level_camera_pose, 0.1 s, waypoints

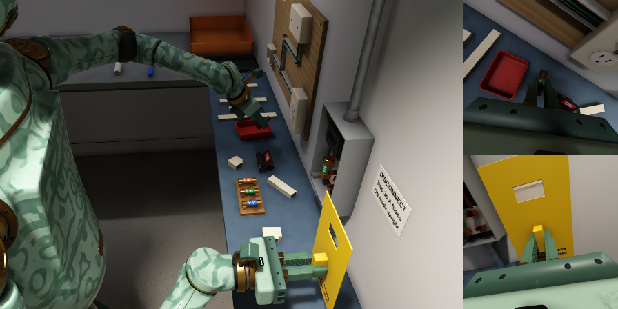R 163 561 401, 99 -1 10, 10 1 -99, 15. L 100 605 943, 56 81 20, 41 -6 -91, 12. Base. Camera 700, 1 61 79, 100 -1 0
R541640350599499510510501401015 L525651486556581520541494409012 B500500500

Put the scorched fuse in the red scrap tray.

R541640350599499510510501401000 L523656505539590518547497412000 B501500500
